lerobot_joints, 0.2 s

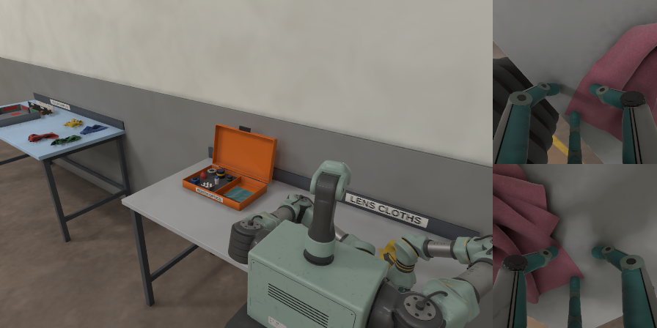R joints 96 27 -122 104 -113 70 -53, 476 -134 15, 3 0 -100, 35 -94 1, 58, tips 0 -38 147, 33 19 146, -31 18 146. L joints 77 10 -100 116 -139 104 74, 336 -14 15, -1 2 -100, 100 -3 -1, 53, tips 0 35 146, 30 -17 147, -30 -17 146. Torso joints 369. Base. Camera -547 -220 966, 72 54 -43, 60 -80 1
{"right_j1.pos": 96.0, "right_j2.pos": 27.2, "right_j3.pos": -122.3, "right_j4.pos": 104.2, "right_j5.pos": -113.4, "right_j6.pos": 69.8, "right_j7.pos": -52.8, "right_grip.pos": 41, "right_thumb_x.pos": 0.0, "right_thumb_y.pos": -37.6, "right_thumb_z.pos": 146.7, "right_index_x.pos": 32.7, "right_index_y.pos": 18.7, "right_index_z.pos": 146.4, "right_middle_x.pos": -31.2, "right_middle_y.pos": 17.9, "right_middle_z.pos": 145.8, "left_j1.pos": 77.0, "left_j2.pos": 10.1, "left_j3.pos": -100.0, "left_j4.pos": 116.5, "left_j5.pos": -138.7, "left_j6.pos": 104.0, "left_j7.pos": 73.7, "left_grip.pos": 37, "left_thumb_x.pos": 0.0, "left_thumb_y.pos": 34.6, "left_thumb_z.pos": 146.4, "left_index_x.pos": 30.1, "left_index_y.pos": -17.3, "left_index_z.pos": 147.0, "left_middle_x.pos": -29.8, "left_middle_y.pos": -17.2, "left_middle_z.pos": 146.2, "t1.pos": 369.3, "forward.pos": 0.0, "left.pos": 0.0, "turn_left.pos": 0.0}

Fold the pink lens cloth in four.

{"right_j1.pos": 95.9, "right_j2.pos": 27.0, "right_j3.pos": -122.5, "right_j4.pos": 103.9, "right_j5.pos": -113.6, "right_j6.pos": 69.9, "right_j7.pos": -52.7, "right_grip.pos": 44, "right_thumb_x.pos": 0.0, "right_thumb_y.pos": -37.9, "right_thumb_z.pos": 146.7, "right_index_x.pos": 33.0, "right_index_y.pos": 18.8, "right_index_z.pos": 146.4, "right_middle_x.pos": -36.2, "right_middle_y.pos": 21.9, "right_middle_z.pos": 147.8, "left_j1.pos": 76.8, "left_j2.pos": 10.2, "left_j3.pos": -100.3, "left_j4.pos": 116.3, "left_j5.pos": -138.9, "left_j6.pos": 103.9, "left_j7.pos": 73.5, "left_grip.pos": 37, "left_thumb_x.pos": 0.0, "left_thumb_y.pos": 34.7, "left_thumb_z.pos": 146.4, "left_index_x.pos": 30.4, "left_index_y.pos": -17.0, "left_index_z.pos": 147.1, "left_middle_x.pos": -30.1, "left_middle_y.pos": -17.4, "left_middle_z.pos": 146.8, "t1.pos": 369.1, "forward.pos": 0.0, "left.pos": -0.2, "turn_left.pos": 0.0}
